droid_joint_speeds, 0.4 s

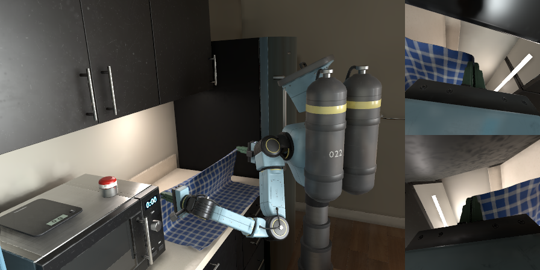R joints 50 -1 -80 105 -31 -64 -18, 438 195 1127, 84 54 3, 2 3 -100, 2. L joints -32 8 98 113 -80 54 40, 55 693 1115, 84 54 -1, 0 2 100, 2. Torso joints 353. Camera -1141 861 1678, 93 -27 -26, -30 -95 -7

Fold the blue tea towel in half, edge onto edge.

[-0.21, 0.33, -0.16, 0.28, 0.09, 0.04, 0.00, 1.00, -0.20, -0.14, -0.05, -0.17, 0.12, 0.33, -0.25, 1.00, -0.004]
